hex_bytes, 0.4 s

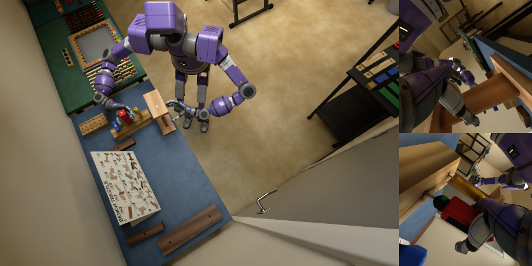R -513 1126 528, 36 4 -93, 93 0 36, 61, tips 15 9 124, 21 84 125, 4 84 125, -13 85 122. L -260 1175 600, -91 0 -40, 40 9 -91, 90, tips 15 5 124, 21 -99 126, 4 -100 125, -13 -100 122. Base. Camera 2111, -6 93 36, 100 6 0

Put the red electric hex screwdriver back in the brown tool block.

8008008008008008005DC8008008008008008008008008008008008008177D88458638038F3109800800800800800800800800800800800800800800800
